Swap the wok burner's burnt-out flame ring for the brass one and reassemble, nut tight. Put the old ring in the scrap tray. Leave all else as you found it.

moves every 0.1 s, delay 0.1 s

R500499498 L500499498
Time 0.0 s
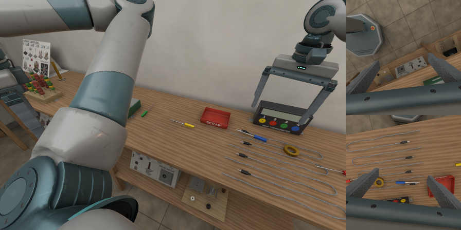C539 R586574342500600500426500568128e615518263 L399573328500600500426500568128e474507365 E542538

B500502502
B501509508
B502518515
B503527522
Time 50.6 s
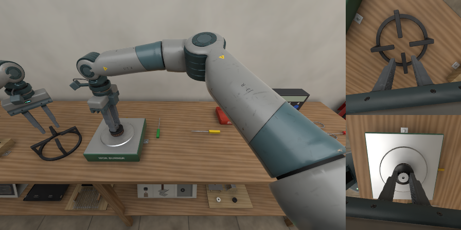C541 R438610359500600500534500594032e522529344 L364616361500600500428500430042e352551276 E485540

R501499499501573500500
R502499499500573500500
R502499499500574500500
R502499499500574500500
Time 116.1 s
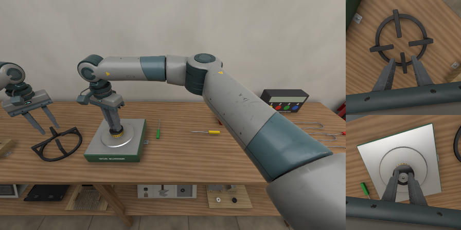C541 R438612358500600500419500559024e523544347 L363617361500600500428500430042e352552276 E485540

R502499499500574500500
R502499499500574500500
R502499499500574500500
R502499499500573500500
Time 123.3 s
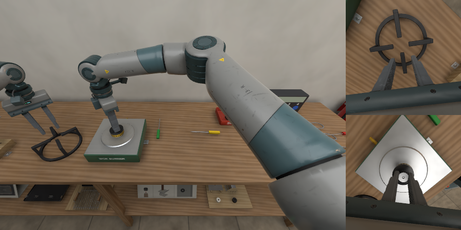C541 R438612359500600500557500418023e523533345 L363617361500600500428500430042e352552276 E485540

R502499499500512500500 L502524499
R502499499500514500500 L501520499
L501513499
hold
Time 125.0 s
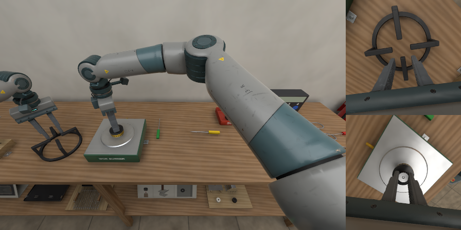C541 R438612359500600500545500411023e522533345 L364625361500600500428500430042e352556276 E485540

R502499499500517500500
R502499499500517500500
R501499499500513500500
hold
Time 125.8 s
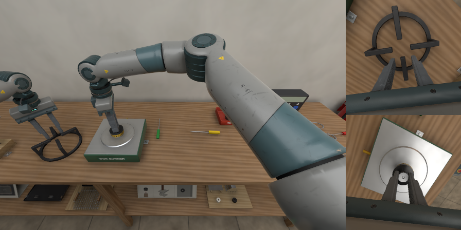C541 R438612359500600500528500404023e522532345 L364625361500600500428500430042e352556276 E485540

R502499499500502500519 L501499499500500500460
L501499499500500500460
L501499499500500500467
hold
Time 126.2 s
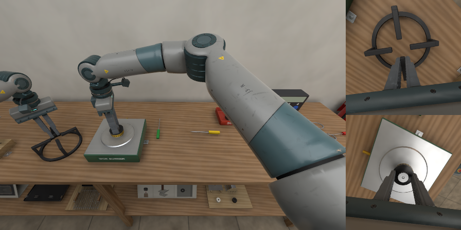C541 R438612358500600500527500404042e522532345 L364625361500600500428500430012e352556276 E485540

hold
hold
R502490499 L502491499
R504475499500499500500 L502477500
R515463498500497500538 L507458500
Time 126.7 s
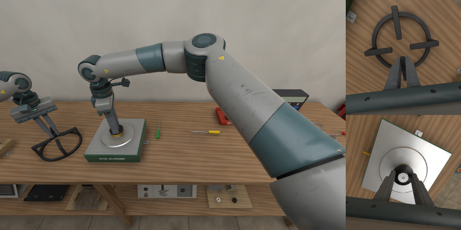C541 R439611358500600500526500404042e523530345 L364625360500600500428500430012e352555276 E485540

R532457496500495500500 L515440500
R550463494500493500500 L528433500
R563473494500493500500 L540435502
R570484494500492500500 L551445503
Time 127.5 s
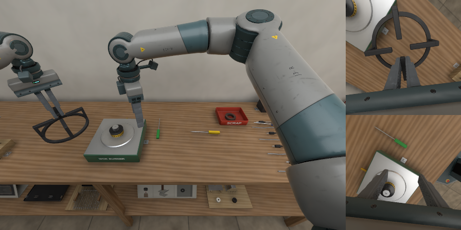C541 R471596356499600501540501408080e560520347 L387595362499600500429500430012e359541284 E485540

R574500492499492499500 L574491504e530494532
R568500493499493499500 L574496504e532497533
R558500494499494499500 L575501504e534499533
R542500495 L569512503e532505530
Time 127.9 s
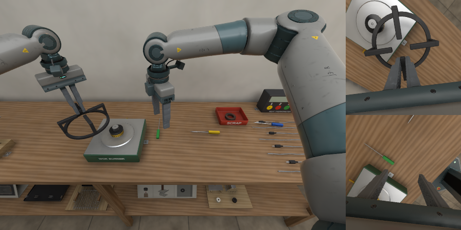C541 R494596354499600500548501412080e581521345 L411593364499600500429500430012e368539294 E485540

R524500497500498499500 L559527502e528514527
L542535501e521521521
L525535500e512520512
L511530499
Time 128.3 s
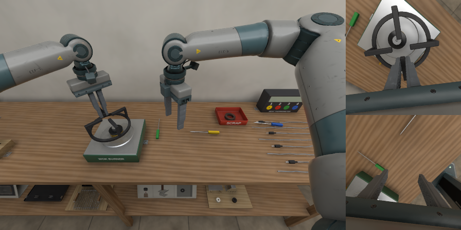C541 R502597353500600500550500413080e586521344 L429602365499600500429499430012e375544301 E485540

L504522498
L502514498
hold
L500501498
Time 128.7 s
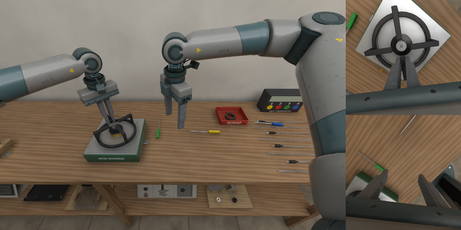C541 R502596353500600500550500413080e586521343 L431609365500600500428500430012e375547301 E485540

hold
hold
L500498499
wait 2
R499499498
hold
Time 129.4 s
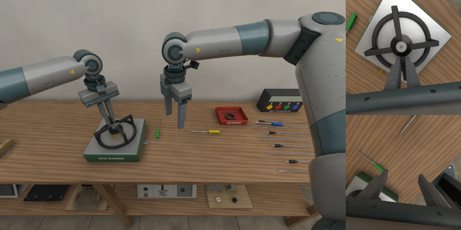C541 R502596353500600500550500413080e586521344 L431610365500600499428500430012e375547301 E485540

hold
hold
R500499499
hold
hold
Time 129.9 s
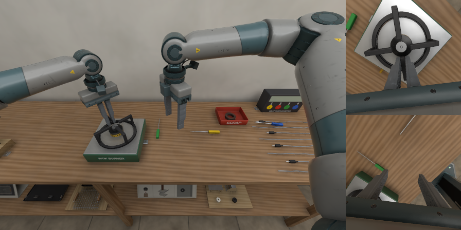C541 R502596353500600500550500413080e586521344 L431610365500600499428500430012e375547301 E485540

L500499499501499500530
L500499499500499500500
hold
hold
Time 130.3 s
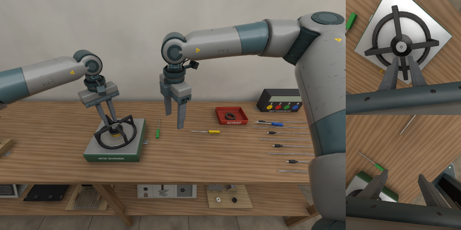C541 R502596353500600500550500413080e586521344 L431610365500600500429500430042e375547301 E485540

L500493499
L500479499
L497462497500500500538
L493449494
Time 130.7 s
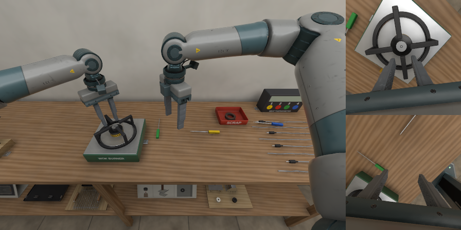C541 R502596353500600500550500413080e586521344 L431607365500600500429500430057e375544301 E485540

L483444488
L472448482
L460457475
L452468471
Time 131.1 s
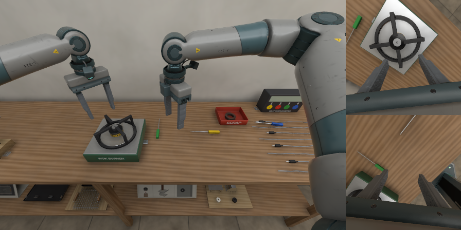C541 R502596353500600500550500413080e586521344 L425590362500600500429500430080e370536296 E485540

L447477468e465492463
L445485466e464497460
L449490469e468499462
L458494473
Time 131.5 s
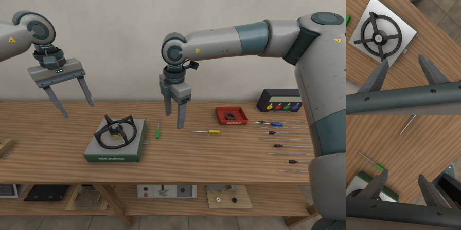C541 R502596353500600500550500413080e586521344 L408583352500600500429500430080e358535283 E485540

L471497481
L484498489
hold
hold
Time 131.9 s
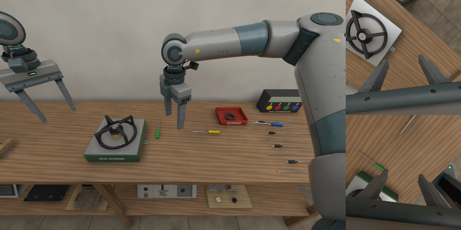C541 R502596353500600500550500413080e586521344 L398582347500600500429500430080e354536277 E485540

hold
hold
hold
hold
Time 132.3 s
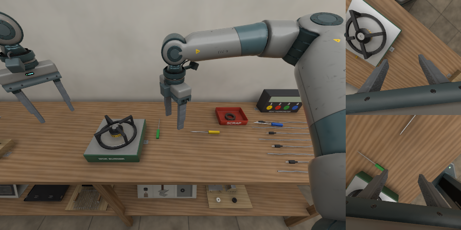C541 R502596353500600500550500413080e586521344 L398582346500600500429500430080e354536277 E485540

hold
hold
hold
hold
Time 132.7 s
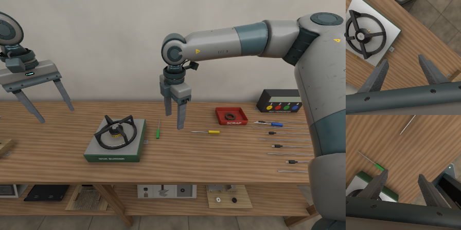C541 R502596353500600500550500413080e586521344 L398582346500600499429500430080e354536277 E485540

done
